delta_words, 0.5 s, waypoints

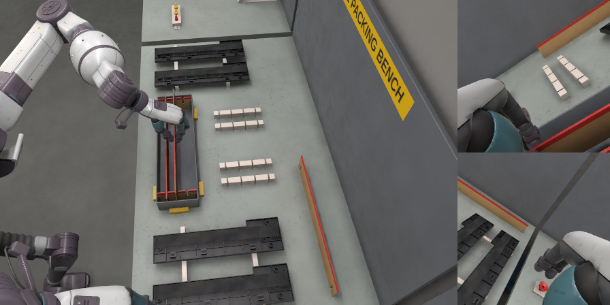R -206 747 141, 0 100 0, 99 0 11, 119, tips 21 -14 152, 30 130 154, 6 130 155. L -175 956 728, 7 100 1, -99 7 -14, 0, tips 21 -49 153, 30 -67 155, 6 -68 154. Base. Camera 1048, 0 82 57, 100 0 0

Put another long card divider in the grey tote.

R right 0t500500500 L down 28t500497499i500502499m500501499 B500500500
